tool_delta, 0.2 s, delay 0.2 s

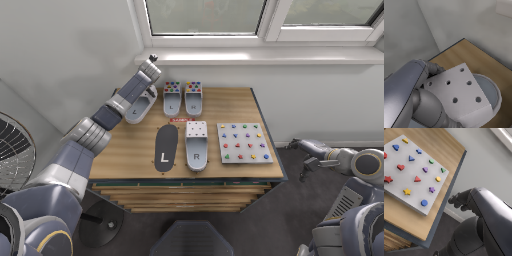R 356 491 232, 0 100 0, 0 0 100, 96, tips 15 -12 123, 21 106 124, 4 106 125, -13 107 122, -28 104 102. L -248 508 614, 7 94 33, 97 0 -23, 96, tips 16 8 124, 21 -105 124, 4 -103 126, -13 -103 121, -27 -96 106. Base. Head 0 52. Camera 622, 0 79 61, 100 0 0

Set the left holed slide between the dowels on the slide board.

L446560475503500491487t498482503i500509503m500507501r501505501l499497498 B500500500
